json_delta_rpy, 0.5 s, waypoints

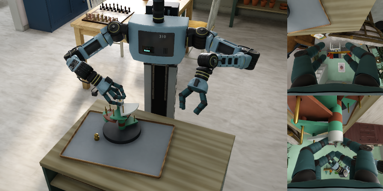R 485 -102 1017, 2 79 -62, -100 3 1, 27, tips 19 -20 130, 19 23 130, -19 5 125, -19 -5 125. L 572 222 1076, 66 -24 -71, 34 94 1, 49, tips 18 32 131, 19 -32 131, -19 -32 131, -19 32 131. Base. Camera 1602 237 1889, -79 -16 -59, -20 98 -1

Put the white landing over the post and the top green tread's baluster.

{"right": {"position": {"x": 0.0, "y": 0.5, "z": -0.5}, "grip": 0.49, "thumb": {"thumb_x": 0.0, "thumb_y": -15.2, "thumb_z": 0.7}, "index": {"index_x": 0.0, "index_y": 12.9, "index_z": 0.2}, "middle": {"middle_x": 0.0, "middle_y": 23.0, "middle_z": 5.2}, "ring": {"ring_x": 0.0, "ring_y": -23.1, "ring_z": 4.7}}, "left": {"position": {"x": 0.0, "y": 0.1, "z": -0.1}, "rotation": {"roll": -0.1, "pitch": 0.0, "yaw": 0.0}, "grip": 0.43, "thumb": {"thumb_x": 0.6, "thumb_y": 0.3, "thumb_z": 0.2}, "index": {"index_x": 0.0, "index_y": 0.1, "index_z": -0.1}, "middle": {"middle_x": 0.0, "middle_y": 0.3, "middle_z": 0.1}, "ring": {"ring_x": 0.0, "ring_y": -0.3, "ring_z": 0.1}}}
